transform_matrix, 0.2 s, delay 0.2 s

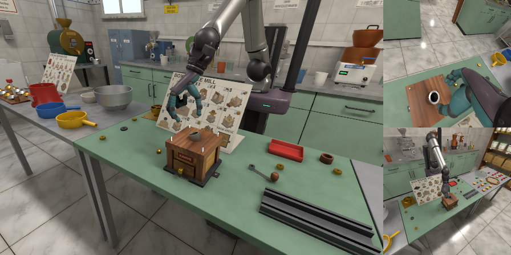R 561 -101 198, 1 32 -95, 65 -72 -24, 56, tips 15 11 124, 24 82 125, 6 82 125, -10 40 66, -21 39 60. Base. Camera 1019 174 419, -78 -44 -45, -51 86 4
matrix: 0.762 0.648 0.011 0.561 0.611 -0.724 0.320 -0.101 0.215 -0.237 -0.947 0.198; gripper: 0.056; thumb: 0.015 0.011 0.124; index: 0.024 0.082 0.125; middle: 0.006 0.082 0.125; ring: -0.010 0.040 0.066; little: -0.021 0.039 0.060
base: 0.000 0.000 0.000

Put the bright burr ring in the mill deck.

matrix: 0.298 0.954 0.036 0.561 0.879 -0.289 0.381 -0.099 0.373 -0.082 -0.924 0.195; index: 0.024 0.083 0.125; middle: 0.006 0.083 0.125; little: -0.021 0.039 0.059
